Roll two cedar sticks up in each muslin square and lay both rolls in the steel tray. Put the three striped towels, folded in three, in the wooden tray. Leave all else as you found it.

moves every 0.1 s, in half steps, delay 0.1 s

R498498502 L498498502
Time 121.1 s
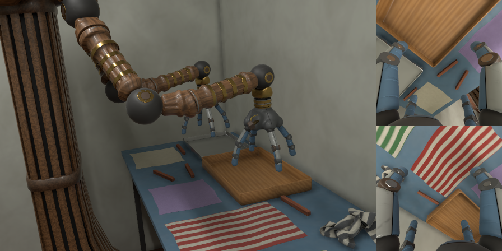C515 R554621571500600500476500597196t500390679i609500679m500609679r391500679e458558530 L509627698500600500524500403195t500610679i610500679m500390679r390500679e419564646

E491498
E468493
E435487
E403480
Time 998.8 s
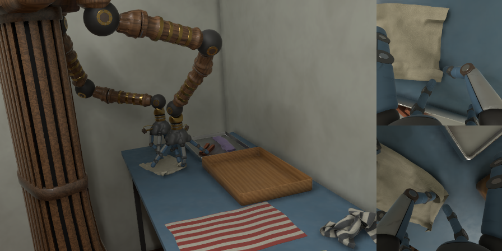C515 R475672713502600506535505406032t500474679i646500657m500526679r354500658e516524655 L451672755501600495401502514032t500526679i645500659m500474679r358500662e349578775

R500476497 L498476499r496500496
R500470497 L497470500
R498468496 L499468502r498500498
R498470496 L499468502
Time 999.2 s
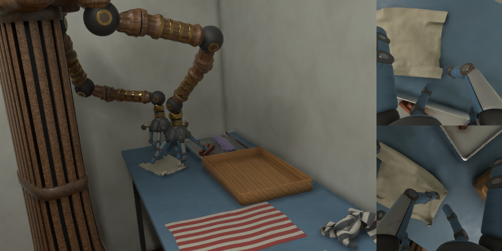C515 R475666712502600506535505406032t500474679i646500657m500526679r354500658e518519654 L450666756502600495401502514032t500526679i645500659m500474679r355500658e348577776

R500468497 L500468500
R500470497 L500470500
R500476497 L498476499e507488511
R501482496 L498482499
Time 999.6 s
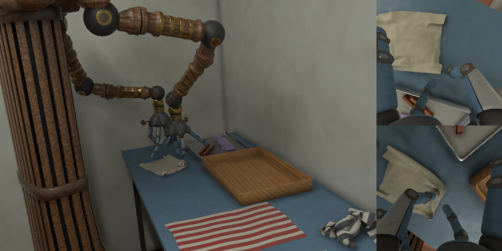C515 R475659712502600506535505406032t500474679i646500657m500526679r354500658e519514653 L450659756501600495401502514032t500526679i645500659m500474679r354500658e348575778

R498490496 L498490499
hold
hold
hold
R498494486500506500500t500496500m500504500 L510496500t500506500m500494500
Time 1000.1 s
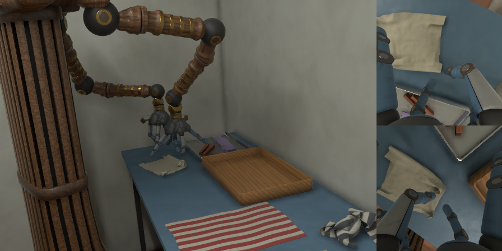C515 R475659712502600506535504406032t500474679i646500657m500526679r354500658e520513653 L450659756501600495401502514032t500526679i645500659m500474679r354500658e348574779

R496488473499512502500 L522490502t500511500m500488500
R496484461499518502500 L536484503502502501500t500516500m500484500
R494480449499524502500 L546482506504504501500t500513500m500486500
R495478445497524503500e521516429 L550482504504504501500
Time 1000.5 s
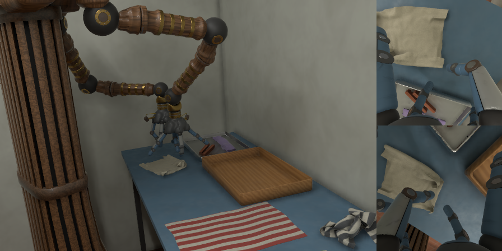C515 R474655702502600504519504402040t500470679i646500657m500529679r354500658e523513645 L459656758500600497401501516066t500543679i645500659m500458678r354500658e356573779

R494476447496524502500e517526424 L550480504503504500500
R494478447496526502500 L549480506503504500500
R494478447496526502500 L547482509504504498500
R493480448496524502500 L548486510504504498500
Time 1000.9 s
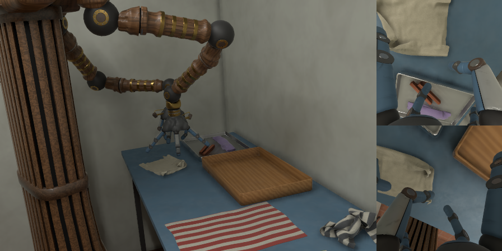C515 R473650692501600502501502400040t500470679i646500657m500530679r354500658e527515629 L469652759500600499402500519070t500545679i645500659m500455678r354500658e368569780

R493484448496524502500 L548490510503504500500
R494488449497524500500 L542494508
R494492454500524500500 L536498506501502498500
R494494454500526500500 L533500506501502498500e540484498
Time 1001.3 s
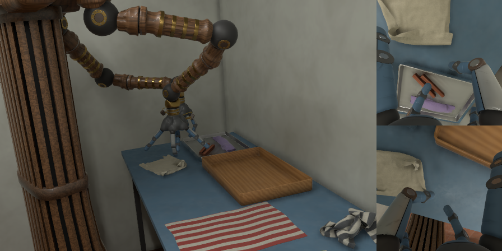C515 R472648681500600501482501402040t500470679i646500657m500530679r354500658e528516617 L480651762499600500402499521070t500545679i645500659m500455678r354500658e378566780

R495496455499526502500 L532502508501502498500e540482498
R494498457499524502500 L532504511501502498500
R495500455498524499500 L532506508500502497500
R495500455498526499500 L531508507500502497500
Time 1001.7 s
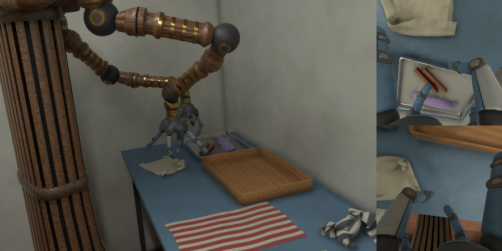C515 R472647671500600500463500407040t500470679i646500657m500530679r354500658e528519605 L488653764500600500403500523070t500545679i645500659m500455678r354500658e386563778

R494500457500526500500 L532506508501502498500
R495500455500524500500 L534506509501502498500
R495498455500524500500 L532508508500504500500
R494498457500524500500 L532506508
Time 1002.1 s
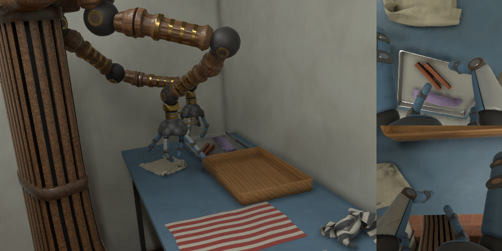C515 R471647661499600501445500416040t500470679i646500657m500530679r354500658e526522591 L495655765499600500403499525070t500545679i645500659m500455678r354500658e394561775

R494500457498526499500e485514442 L532506508501502498500
R494500457498526499500e482514442 L531508509
R497498456500524500500e482506442 L531506509500502497500
R495498455500524500500e480506445 L531506509
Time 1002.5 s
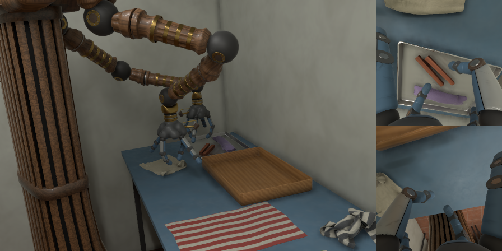C515 R470647651500600500430500429040t500470679i646500657m500530679r354500658e522524577 L503657767499600500404499526070t500545679i645500659m500455678r354500658e403558771

R493498458500524500500e479506447 L531506509501502498500
R493500467500520500500e483504458 L525504507
R496500476498514499500e488504473 L515504504
R496498489 L506500502
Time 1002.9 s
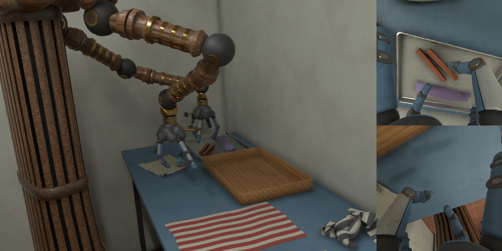C515 R470647643500600500419500441040t500470679i646500657m500530679r354500658e517526566 L509659769499600500404499527070t500545679i645500659m500455678r354500658e410555767

R497498497500502500500
hold
L497498500
hold
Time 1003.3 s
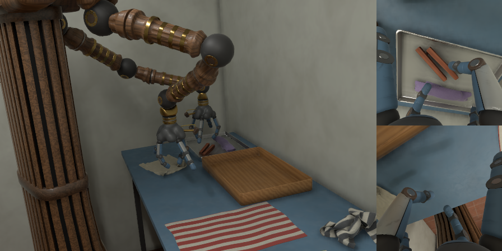C515 R470647643500600500419500441040t500470679i646500657m500530679r354500658e517525566 L510659769500600500404500527070t500545679i645500659m500455678r354500658e410555767

hold
hold
R496498502
L496498502
hold
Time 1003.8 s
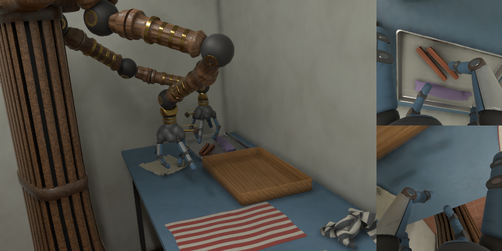C515 R470647643500600500419500441040t500470679i646500657m500530679r354500658e517526566 L510658769500600500404500527070t500545679i645500659m500455678r354500658e410555767

hold
hold
L496504499
L496512502
L497520503
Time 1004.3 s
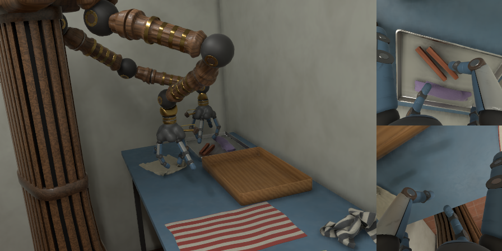C515 R470647643500600500419500441040t500470679i646500657m500530679r354500658e517526566 L510659769500600500404500527070t500545679i645500659m500455678r354500658e411555766

L497524503
L497528503
L497528503
L496528502
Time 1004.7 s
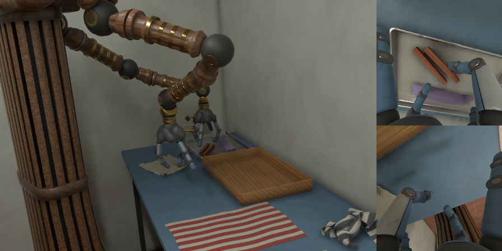C515 R470647643500600500419500441040t500470679i646500657m500530679r354500658e517526566 L510666770500600500404500527070t500545679i645500659m500455678r354500658e413556762

L496528502
L497528500
L496526499
L496520499
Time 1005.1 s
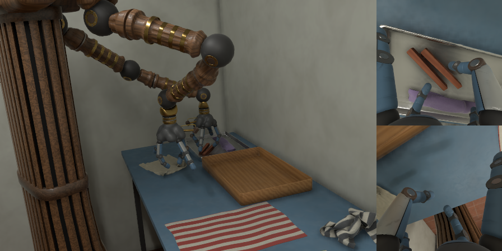C515 R470647643500600500419500441040t500470679i646500657m500530679r354500658e517526566 L510673770500600500404500527070t500545679i645500659m500455678r354500658e417558757

L496512499
L496504499
hold
hold
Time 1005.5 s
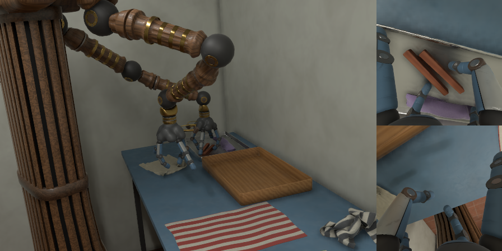C515 R470647643500600500419500441040t500470679i646500657m500530679r354500658e517526566 L510676770500600500404500527070t500545679i645500659m500455678r354500658e417558755

hold
hold
Lt500497500m500502500
Lt500492500m500507500
Lt500488500m500511500
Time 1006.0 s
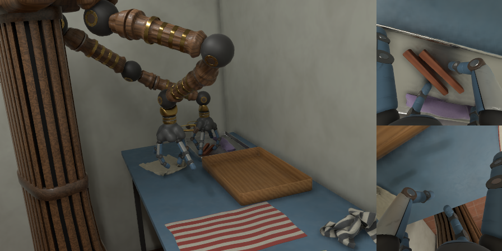C515 R470647643500600500419500441040t500470679i646500657m500530679r354500658e517526566 L510676770500600500404500527064t500541679i645500659m500458678r354500658e417558755

Lt500488500m500511500
Lt500488500m500511500
Lt500489500m500512500
Lt500495500m500510500
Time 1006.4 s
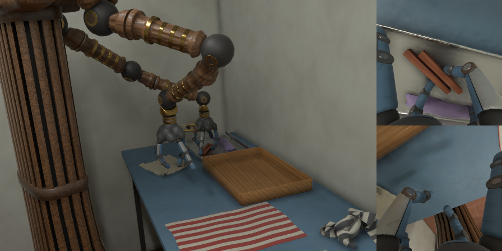C515 R470647643500600500419500441040t500470679i646500657m500530679r354500658e517526566 L510676770500600500404500527035t500526679i645500659m500471679r354500658e417558755

Lm500502500
Lt500496498i500500499m500504497r501500501
Lt500492496i497500502m500508495r507500506
Lt500491495i493500506m500512494r508500506
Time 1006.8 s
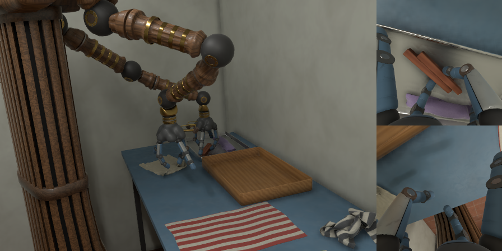C515 R470647643500600500419500441040t500470679i646500657m500530679r354500658e517526566 L510676770500600500404500527031t500524679i639500663m500473679r358500661e417558755

Li493500505r508500506
Lt500492496i494500504r508500506
Li495500504m501512494r508500505
Li492500505r508500505
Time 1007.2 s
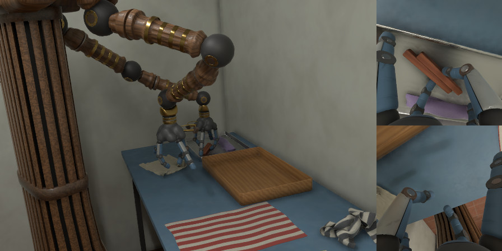C515 R470647643500600500419500441040t500470679i646500657m500530679r354500658e517526566 L510676770500600500404500527031t500524678i632500669m500473679r369500668e417558755

Li492500505r508500505
Li495500503m500512495r508500505
Li495500503r508500505
Lr509500504
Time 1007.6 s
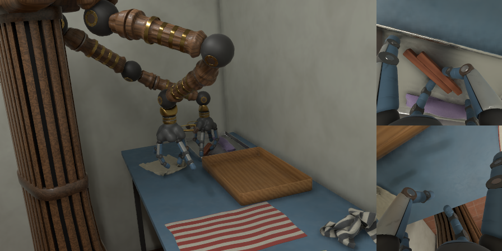C515 R470647643500600500419500441040t500470679i646500657m500530679r354500658e517526566 L510676770500600500404500527031t500524678i625500673m500473679r377500673e417558755

Lm500512494r507500504
Lr505500502
hold
hold
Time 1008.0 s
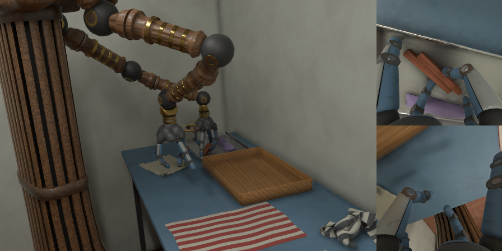C515 R470647643500600500419500441040t500470679i646500657m500530679r354500658e517526566 L510676770500600500404500527031t500524678i622500675m500473678r385500677e417558755

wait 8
Lt500492497
hold
hold
Lt500492496
hold
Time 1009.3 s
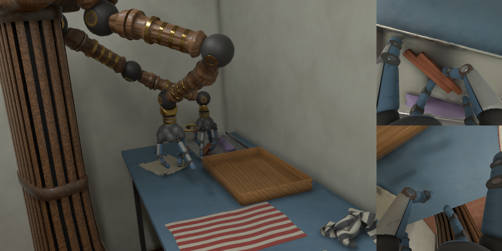C515 R470647643500600500419500441040t500470679i646500657m500530679r354500658e517526566 L510676770500600500404500527031t500524679i622500675m500473678r385500677e417558755

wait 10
Lm500511495
hold
hold
hold
hold
hold
hold
hold
Lt500491496
hold
hold
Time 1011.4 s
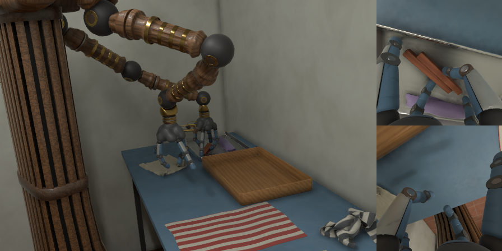C515 R470647643500600500419500441040t500470679i646500657m500530679r354500658e517526566 L510676770500600500404500527031t500524679i622500675m500473678r385500677e417558755

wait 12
Lm499511495
hold
Lm500511495
hold
hold
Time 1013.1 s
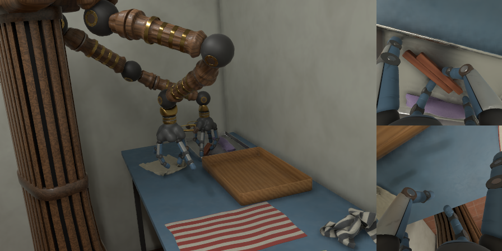C515 R470647643500600500419500441040t500470679i646500657m500530679r354500658e517526566 L510676770500600500404500527031t500523679i622500675m499473678r385500677e417558755

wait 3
Lt500491495
Lm501511495
hold
Lt500492496
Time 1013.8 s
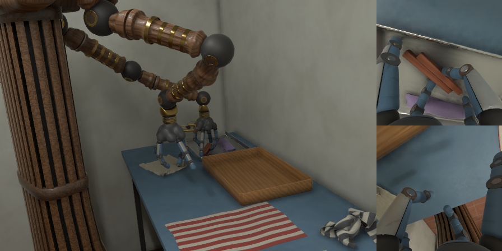C515 R470647643500600500419500441040t500470679i646500657m500530679r354500658e517526566 L510676770500600500404500527031t500523678i622500675m500473679r385500677e417558755

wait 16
Lm500512495
Lt500501500i502500499m500502499r502500500
Lt500503500m500498500r501500500
Lt500503500i502500499r501500500
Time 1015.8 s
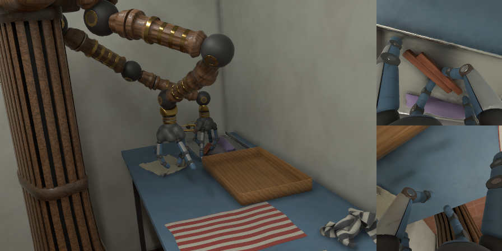C515 R470647643500600500419500441040t500470679i646500657m500530679r354500658e517526566 L510676770500600500404500527034t500525679i624500674m499472679r386500677e417558755

Lt500503500i502500499m500498500r502500501
Lt500501500i502500499m500498500
Li502500499m500499500
Li502500499r501500500
Li502500499
Li502500499
Li502500499r501500500
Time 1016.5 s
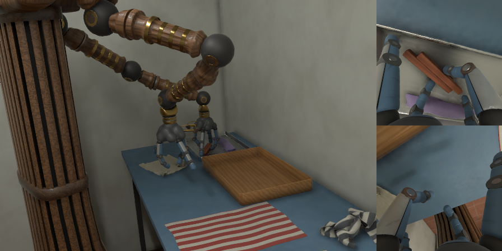C515 R470647643500600500419500441040t500470679i646500657m500530679r354500658e517526566 L510676770500600500404500527038t500527679i629500671m499470679r390500678e417558755

Li502500499
Lr502500500
Li502500499
Lr502500500
Lr503500501
Li502500499
Lr503500501
Li502500499
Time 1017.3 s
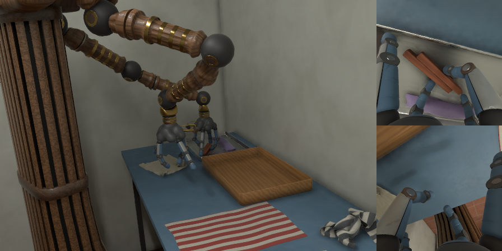C515 R470647643500600500419500441040t500470679i646500657m500530679r354500658e517526566 L510676770500600500404500527038t500527679i632500669m499470679r394500679e417558755

Lr501500500
Lr501500500
Li500500499
Li499500501r501500500
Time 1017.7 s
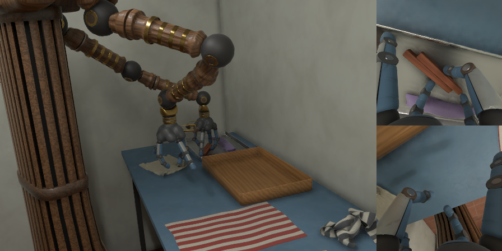C515 R470647643500600500419500441040t500470679i646500657m500530679r354500658e517526566 L510676770500600500404500527038t500527679i632500669m499470679r395500679e417558755

Li496500502r501500500
Li495500503r501500500
Li502500498r501500500
Li502500499r501500500
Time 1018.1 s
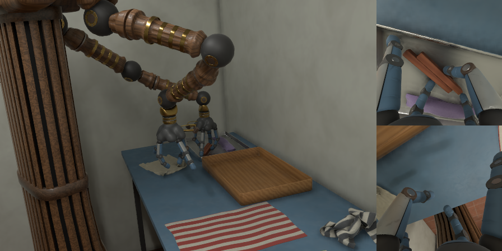C515 R470647643500600500419500441040t500470679i646500657m500530679r354500658e517526566 L510676770500600500404500527038t500527679i626500673m499470679r397500679e417558755

Li502500499r501500500
Li502500499r501500500
Li502500499r501500500
Lr501500500
Li502500499r501500500
Li502500499r501500500
Li502500499r501500500
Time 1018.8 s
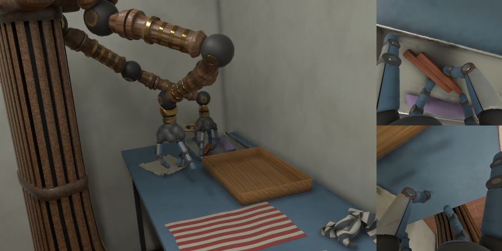C515 R470647643500600500419500441040t500470679i646500657m500530679r354500658e517526566 L510676770500600500404500527038t500527679i631500670m499470679r401500679e417558755

Li502500499r501500500
Lr501500500
Li502500499r501500500
Lr501500500
Li502500499r501500500
Lr501500500
Lr501500500
Lr501500500
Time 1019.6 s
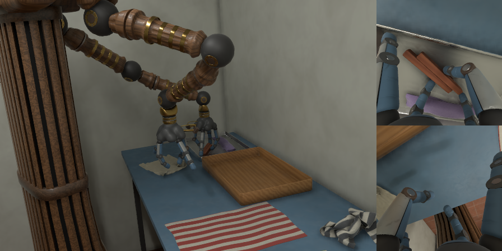C515 R470647643500600500419500441040t500470679i646500657m500530679r354500658e517526566 L510676770500600500404500527038t500527679i632500669m499470679r402500679e417558755

Li499500500r501500500
Lr501500500
Li497500502r501500500
Li494500503r501500500
Lr501500500
Li496500502r501500500
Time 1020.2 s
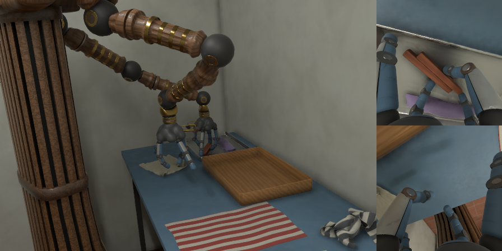C515 R470647643500600500419500441040t500470679i646500657m500530679r354500658e517526566 L510676770500600500404500527038t500527679i627500672m499470679r404500679e417558755

Li495500503r501500500
Li495500503r501500500
Lr501500500
Li499500500r501500500
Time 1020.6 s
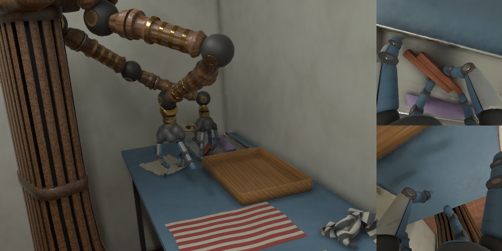C515 R470647643500600500419500441040t500470679i646500657m500530679r354500658e517526566 L510676770500600500404500527038t500527679i620500675m499470679r405500679e417558755

Lr501500500
Li499500500r501500500
Li498500501r501500500
Li497500501r501500500
Lr501500500
Li498500501
Li497500501r501500500
hold
Lr501500500
Li498500500
hold
Li498500501
Li497500501
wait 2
Li498500500
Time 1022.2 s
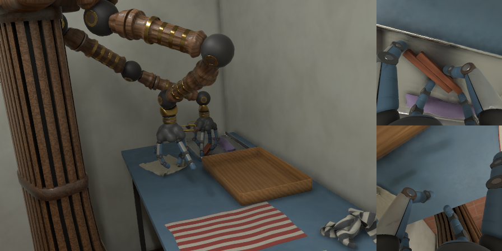C515 R470647643500600500419500441040t500470679i646500657m500530679r354500658e517526566 L510676770500600500404500527038t500527679i610500678m499470679r407500679e417558755

hold
Li498500500
Li497500501
Li497500501
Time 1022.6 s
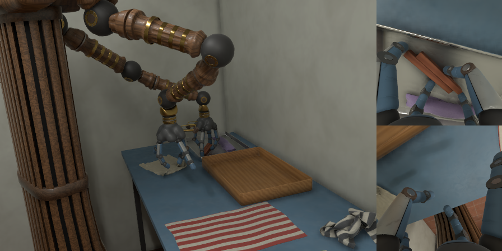C515 R470647643500600500419500441040t500470679i646500657m500530679r354500658e517526566 L510676770500600500404500527038t500527679i608500678m499470679r407500679e417558755

hold
Li498500500
hold
Li498500500
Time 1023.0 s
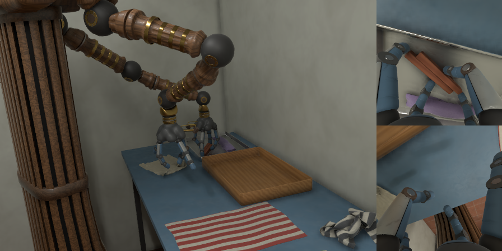C515 R470647643500600500419500441040t500470679i646500657m500530679r354500658e517526566 L510676770500600500404500527038t500527679i605500679m499470679r407500679e417558755

Li498500500
Li498500500
Li498500500
Li497500500
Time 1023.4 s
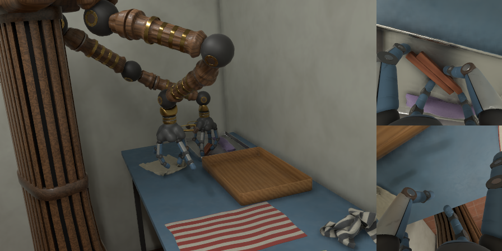C515 R470647643500600500419500441040t500470679i646500657m500530679r354500658e517526566 L510676770500600500404500527038t500527679i602500679m499470679r407500679e417558755

hold
Li497500500
Li497500500
Li497500500
